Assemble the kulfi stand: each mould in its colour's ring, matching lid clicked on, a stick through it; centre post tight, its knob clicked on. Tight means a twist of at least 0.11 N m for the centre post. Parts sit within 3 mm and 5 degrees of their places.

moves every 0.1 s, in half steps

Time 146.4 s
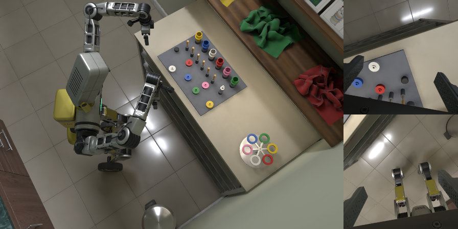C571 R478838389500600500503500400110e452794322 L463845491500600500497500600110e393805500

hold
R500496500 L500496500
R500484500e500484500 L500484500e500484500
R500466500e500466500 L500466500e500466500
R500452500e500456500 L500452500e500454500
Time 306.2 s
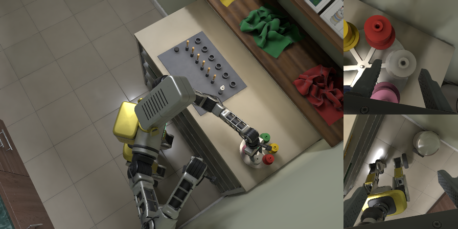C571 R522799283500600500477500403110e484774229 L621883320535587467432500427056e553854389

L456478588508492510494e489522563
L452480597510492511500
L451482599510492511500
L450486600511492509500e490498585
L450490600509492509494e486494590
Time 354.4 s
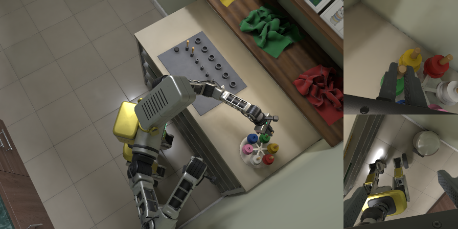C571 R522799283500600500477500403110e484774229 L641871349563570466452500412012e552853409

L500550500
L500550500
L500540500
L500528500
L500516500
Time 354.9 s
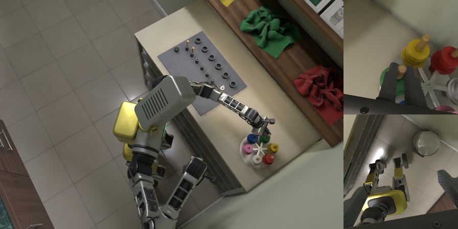C571 R522799283500600500477500403110e484774229 L641882349563570466452500412012e549857409

hold
hold
L500500500500502500513
hold
hold
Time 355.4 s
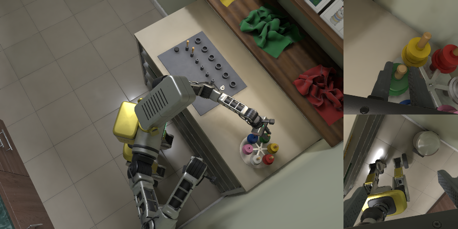C571 R522799283500600500477500403110e484774229 L641883349563570466452500412025e549858409

hold
L500498500
L494486504
L485472509e495504511
L475464522500498504500
L465464535503496508500
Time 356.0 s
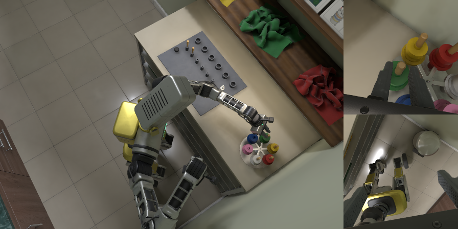C571 R522799283500600500477500403110e484774229 L638878351562570466452500412025e548858412

L452468557505492513500
L439476578509490519500
L430480587510488522500
L427478590510488522500
L426482592510488522500
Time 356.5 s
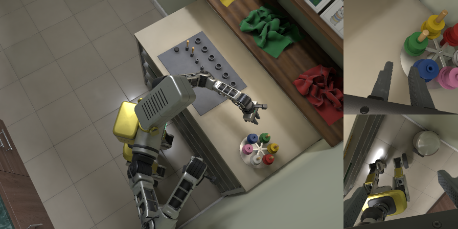C571 R522799283500600500477500403110e484774229 L621870370553581476460499408025e543855428

L428484592510488522500
L426488592508488521500
L426488592507488519503e455484565
L428494592504488511500
L430498591502486505500
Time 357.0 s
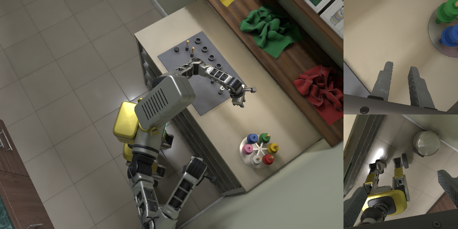C571 R522799283500600500477500403110e484774229 L601867394542590487471500404025e532851446

L436500583501488503500
L444500571501490503500
L450502561501492503500
L451502559499492502500e430488534
L450502563500492500500e425526515
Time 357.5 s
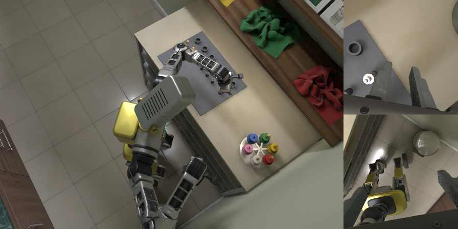C571 R522799283500600500477500403110e484774229 L586867413542590491480499402028e511842462

L447504568500490500500
L440504578502488501500
L435504587501488503500
L430506591501486503500
L428508592501486503500e405528481
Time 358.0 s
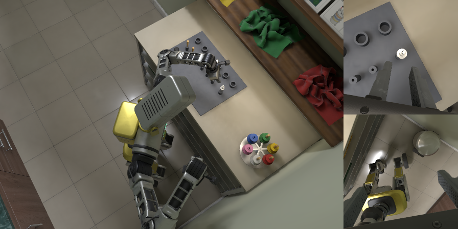C571 R522799283500600500477500403110e484774229 L570867434543590495490499401028e489856458

L428510592501486503500e407514482
L428510591502486501503e405502481
L430512591501486498500e409506472
L430516591501486494500e418516458
L433520590501488487500
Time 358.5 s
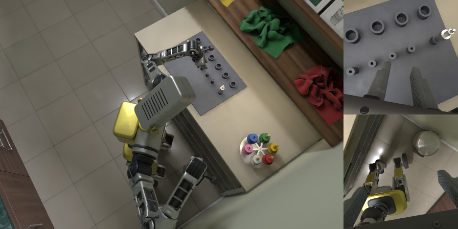C571 R522799283500600500477500403110e484774229 L550870458545589501502500400031e465859451

L436522589503488484500
L436524589503488479500
L436526588503488479500
L436528588504488477500
L440530585504488477500
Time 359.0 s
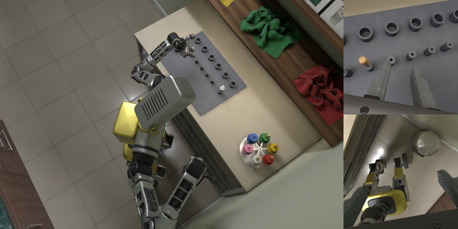C571 R522799283500600500477500403110e484774229 L533876482561579508513501401031e451865435

L448526571502490481500
L459518556502492486500
L475512535502494490500
L487506518
L495502506501498498500
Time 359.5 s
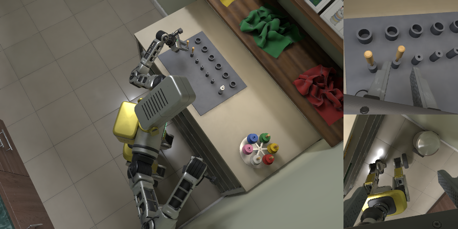C571 R522799283500600500477500403110e484774229 L523881495569571513519500402031e449868431

hold
hold
hold
L513508501
L524516504
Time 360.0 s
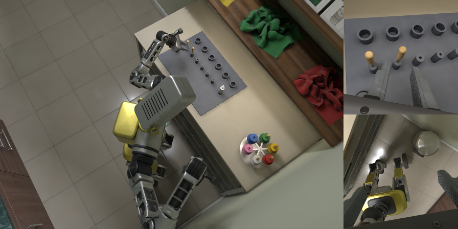C571 R522799283500600500477500403110e484774229 L525882495569571514520500402031e450868430

L533524509e526512510
L540528509
L541528507
L534526507
L525520507
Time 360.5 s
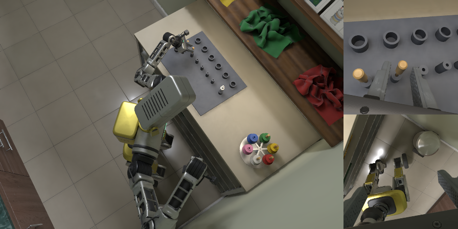C571 R522799283500600500477500403110e484774229 L534889498569571514520500402031e456871433

L516516503
L508508501500500500500
hold
hold
L500500500500500500469
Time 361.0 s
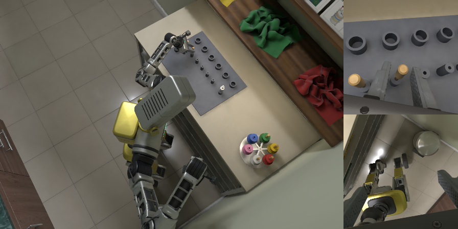C571 R522799283500600500477500403110e484774229 L536891498569571514520500402031e458871434

hold
hold
hold
L500496500
L500480500
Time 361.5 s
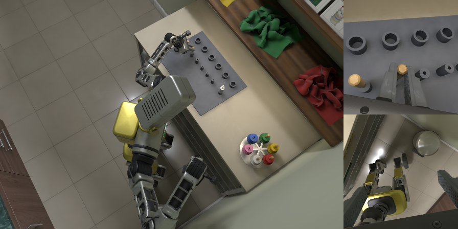C571 R522799283500600500477500403110e484774229 L536890498569571514520500402012e458871434

L500460500
L500436500
L502422496
L513426477500504500500e503484523
L523442453500508500500
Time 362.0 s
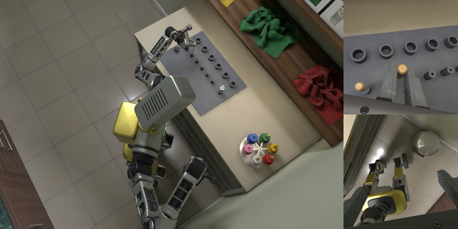C571 R522799283500600500477500403110e484774229 L537873495569571513518500402012e457867439

L537462429498514499500
L547478409498522499500
L552486400500524500500
L552486400500522500500
L550486400498522499500
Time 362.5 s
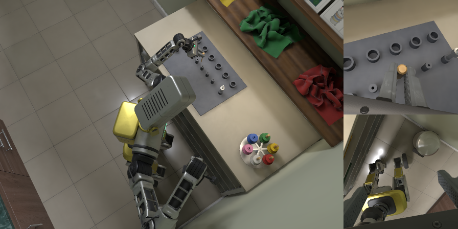C571 R522799283500600500477500403110e484774229 L550867470570571500500500400012e459867440

L550488400498522499500
L550488400498522499500
L552488400501522498500e537504515
L550488400501522498500
L550486400498522499500
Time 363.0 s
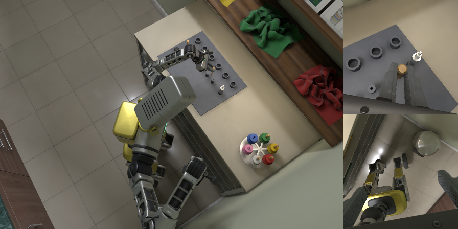C571 R522799283500600500477500403110e484774229 L564864443569571485479500402012e467868444

L550486400498522499500
L550486400500522500500
L549486401500522500500
L549486401498522499500
L550488400498522499500
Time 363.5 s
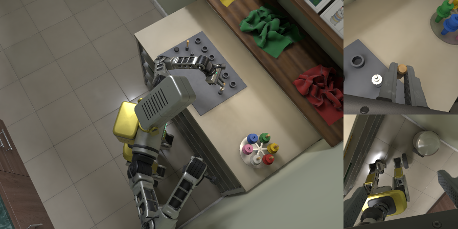C571 R522799283500600500477500403110e484774229 L578860416565571471460499408012e485863453

L550486400498522499500
L550486400498522499500
L549486401499522497500e598454511
L547486405499522497500e596462497
L546486409498522499500e594480477
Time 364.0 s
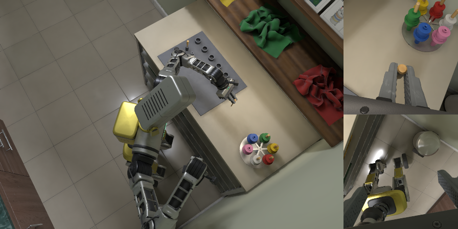C571 R522799283500600500477500403110e484774229 L591857390558571459443500418012e510852458

L546488409498524499500e590502455
L546490407498528499500e586518440
L547490405498526499500
L549490401498520499500
L551492398498516499500
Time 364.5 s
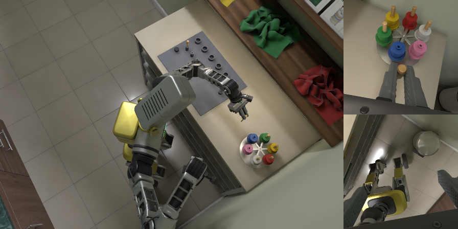C571 R522799283500600500477500403110e484774229 L603855365548570448427499432012e534854441

L550494400499514497500
L543496410499514497500
L536496426500514500500
L525498450500510500500
L513498471498506499500
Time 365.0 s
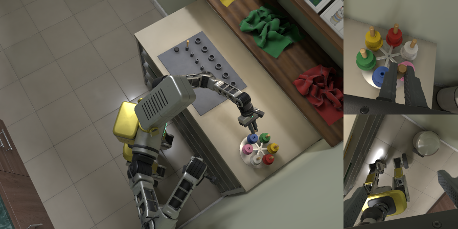C571 R522799283500600500477500403110e484774229 L613854346542570443420500440012e547853423

L506498487
hold
hold
L501510483
L500522465
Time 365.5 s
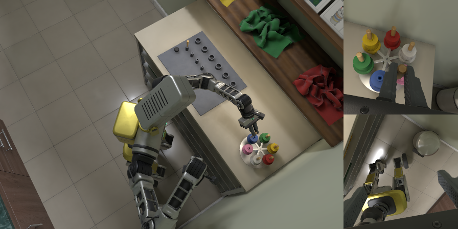C571 R522799283500600500477500403110e484774229 L613855343542570442419499441012e548853421

L501532445
L503538440501500498500
L503536451
L500532471
L499524488
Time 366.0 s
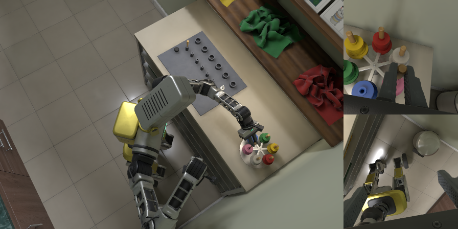C571 R522799283500600500477500403110e484774229 L614865331542570442419500441012e549857413

L499520497
L500522500
L502528501
L502538501e486520498
L500548500
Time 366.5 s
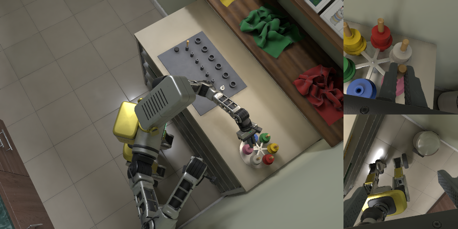C571 R522799283500600500477500403110e484774229 L614873331542570442419500441012e546860413

L500550500
L500548500
L500538500
L500524500
L498512499
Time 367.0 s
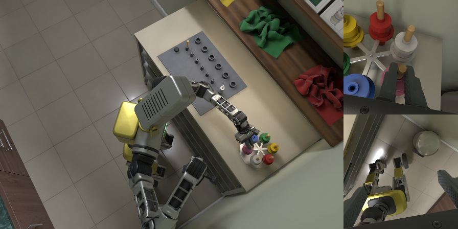C571 R522799283500600500477500403110e484774229 L614882331543570442419500441012e543864413

hold
hold
L500500500
L500500500500500500513
hold
hold
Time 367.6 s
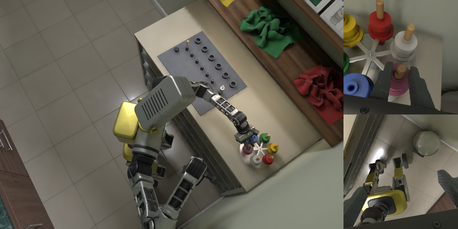C571 R522799283500600500477500403110e484774229 L614883331543570442419500441025e543864413

hold
L499496502
L494482508
L487468518
L479466537498496499500
L470474557496492498500
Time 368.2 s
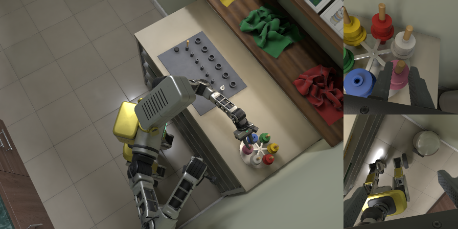C571 R522799283500600500477500403110e484774229 L611877335543569442420500440025e542863418

L458486578495490498500
L452496592495488496500
L448500600494486495500
L448500601494486495500
L446500601495486496500e411472596
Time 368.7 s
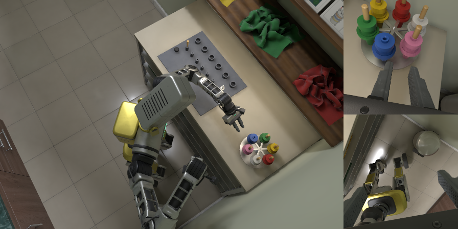C571 R522799283500600500477500403110e484774229 L598875359553564445428500431025e524862442

L447500597495488496500e409458590
L454500587495490498500e419440582
L462500575496492498500e432426573
L466500566498492499503e433442551
L463500567498490499500e416482526
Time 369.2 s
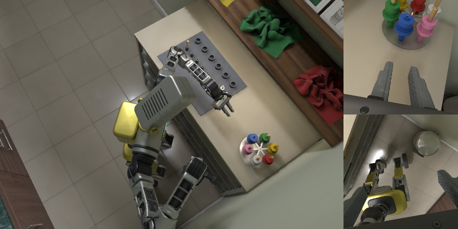C571 R522799283500600500477500403110e484774229 L586875381560561448434499425026e503848462

L463500573500488500500e400520503
L459502580500486500500e389532489
L454502591500484500500e380518483
L449504602502484501500
L447502608502484501500e379500467
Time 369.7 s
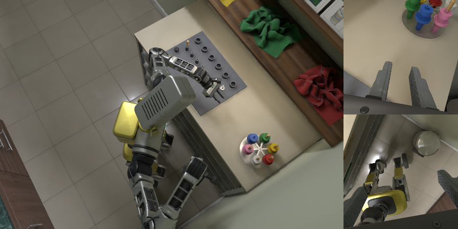C571 R522799283500600500477500403110e484774229 L574875404566561455444499417028e473851460

L447502608502484501500e389524444
L446502605502486501500e407546425
L444504604500486500500e426546421
L446504605500484500500e445540427
L446504605499484502500e457524443
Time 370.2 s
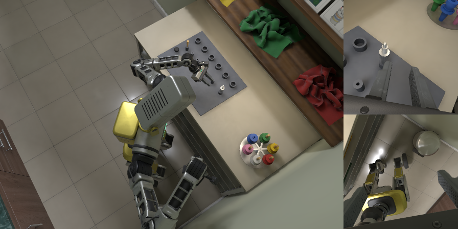C571 R522799283500600500477500403110e484774229 L559875432571561465456500410028e450859442

L445504602499482502500e468516455
L444504604500482500500e480518458
L444506604500486500500e488510473
L445508602499488502500e489496491
L443510602499490502500
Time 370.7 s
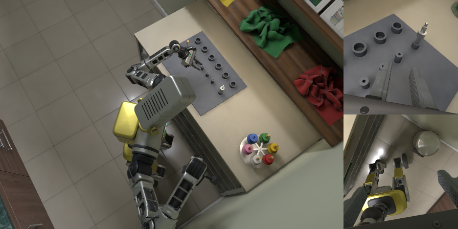C571 R522799283500600500477500403110e484774229 L544875459575561475469500405028e445861434

L443510602499490502500
L445512602502486505500e509502509
L445514602502482510500e516504514
L445514602502482510500e510490522
L444512604502484510500e507478529
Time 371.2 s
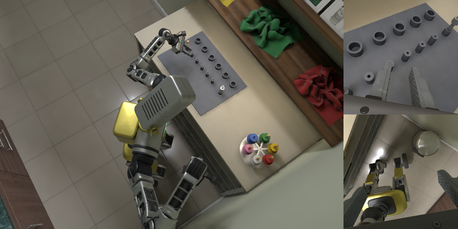C571 R522799283500600500477500403110e484774229 L528878486574565485481499402028e446859438

L442512603502484510500e509474533
L446512596502486510500e521486531
L455510581501488507500e527494528
L469508559502490505500
L482506536
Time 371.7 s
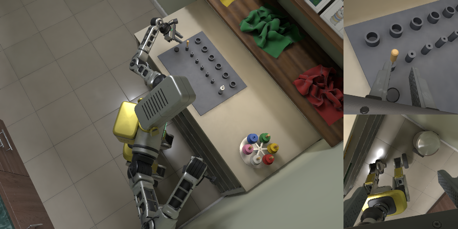C571 R522799283500600500477500403110e484774229 L516880509571570494492500400028e451855446

L490504517
hold
hold
hold
hold
Le512512499
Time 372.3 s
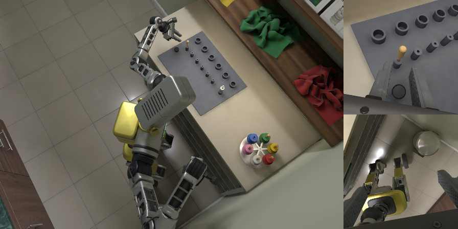C571 R522799283500600500477500403110e484774229 L514881511571571495493500400028e451854447

Le526526496
Le534532498
Le537532497
Le531524499
hold
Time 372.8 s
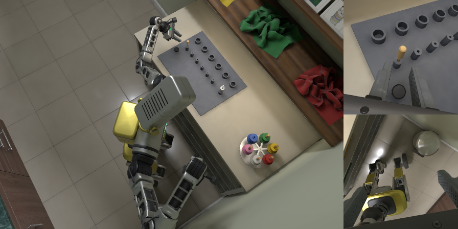C571 R522799283500600500477500403110e484774229 L514881511571571495493500400028e459861446

hold
hold
L511508500
L524516500500498500500
L537524497
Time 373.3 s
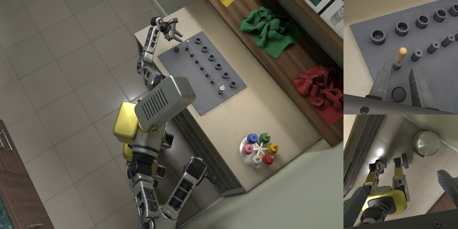C571 R522799283500600500477500403110e484774229 L517882511571571495493500400028e460862446

L541528497
L541528497
L537526497
L528522497e521512498
L516516498
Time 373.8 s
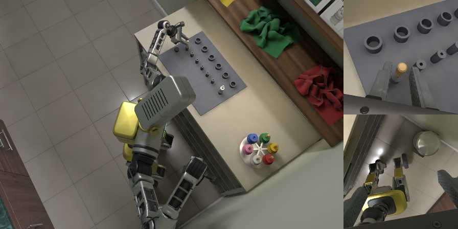C571 R522799283500600500477500403110e484774229 L527890510571571496494500400028e465865446

L509508500
hold
L500500500
L500500500500500500472
hold
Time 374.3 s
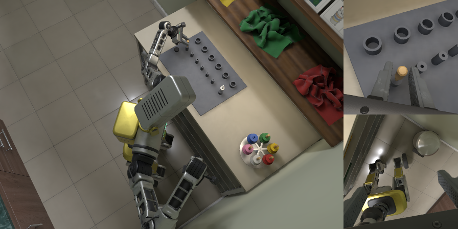C571 R522799283500600500477500403110e484774229 L528890510571571496494500400013e466866445

hold
hold
L497498501
L498480499
L500458500
L500432500
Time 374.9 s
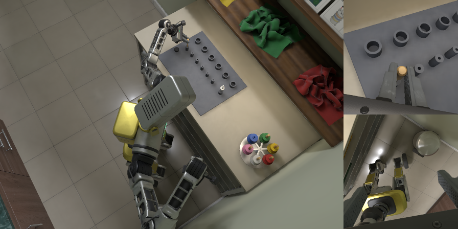C571 R522799283500600500477500403110e484774229 L527885510571571496494500400012e466865446

L502418495
L516424474500504500500e501488512
L532442449498508499500
L547462425498510499500
L556478409500512500500
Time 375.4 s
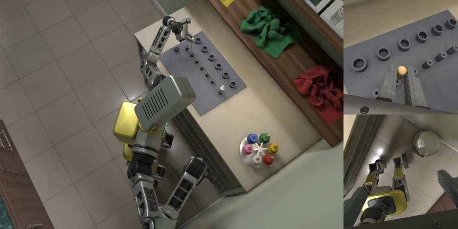C571 R522799283500600500477500403110e484774229 L535869498570571492488500401012e465863448

L560484402500514500500
L560484402498514499500
L560486402498514499500e520520489
L560486402498514499500
L559486404500514500500
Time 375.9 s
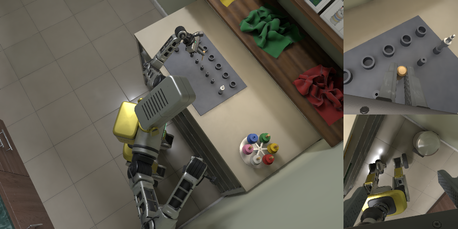C571 R522799283500600500477500403110e484774229 L552865472568571483476500403012e469868444

L559484404500514500500
L559484404498514499500
L560484402498514499500
L559484404500514500500
L559484404500514500500
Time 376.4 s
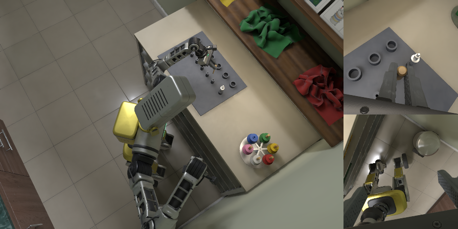C571 R522799283500600500477500403110e484774229 L568860446565571475464500407012e477868447

L559484404499512497500
L559486404499512497500e558488517
L559484404500514500500e567480522
L559484404500514500500
L559486404498516499500
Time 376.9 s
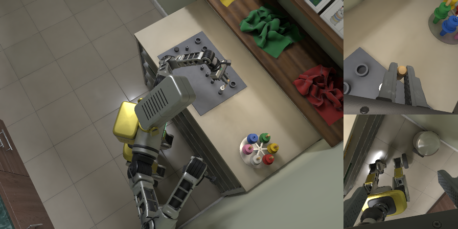C571 R522799283500600500477500403110e484774229 L584857419562571467453500412012e493863453

L560488402498518499500
L561490405498514499500
L560492406499510497500e586462499
L561492404499510497500e592476480
L561494405500512500500e596492458
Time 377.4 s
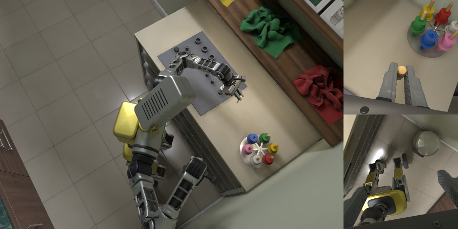C571 R522799283500600500477500403110e484774229 L600854394558571460443500418012e516853455

L561496405500512500500e594508437
L561498403498512499500
L561498403499514497500
L559498404501514498500
L550500417500510500500
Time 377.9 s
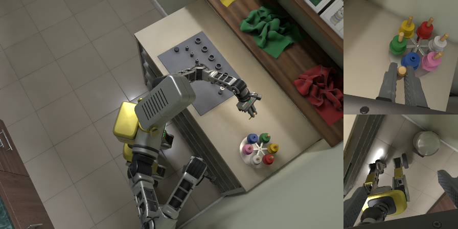C571 R522799283500600500477500403110e484774229 L615854368552571453433500425012e539854436

L540500437498508499500
L526500461
L514500480
L506500492500502500500
hold
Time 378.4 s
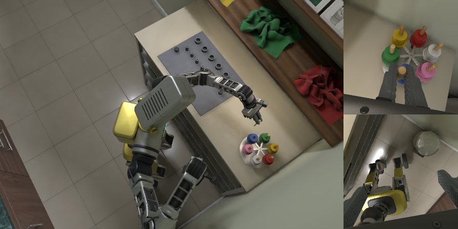C571 R522799283500600500477500403110e484774229 L620854361551571451431499428012e545853427

hold
hold
L503510484
L507520466
L510530448501500498500
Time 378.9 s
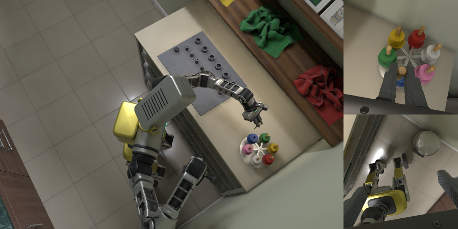C571 R522799283500600500477500403110e484774229 L621857356551571451431500428012e546854425

L511536441
L508536453
L506530472
L501524487
L499520497
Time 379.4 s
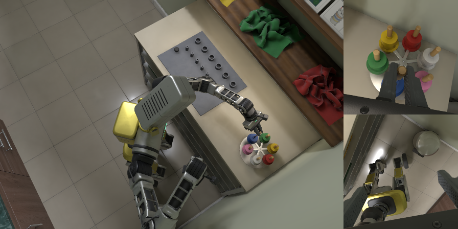C571 R522799283500600500477500403110e484774229 L623865347551571451431500428012e547857418

L500522500
L500528500
L500540500
L500550500e482522496
L500550500
